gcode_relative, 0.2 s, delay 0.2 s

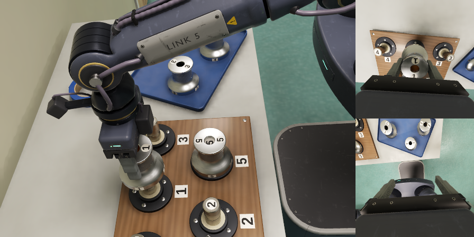R 331 -82 335, 0 0 -100, 0 -100 0, 110. L 585 381 133, 0 0 -100, 0 -100 0, 64. Camera 431 733 636, 13 -65 -75, -99 -4 -13

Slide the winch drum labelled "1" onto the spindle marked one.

T2 G91 G1 X-0.7 Y0.4 Z-13.2 A0.0 B0.0 C0.0 S53.7
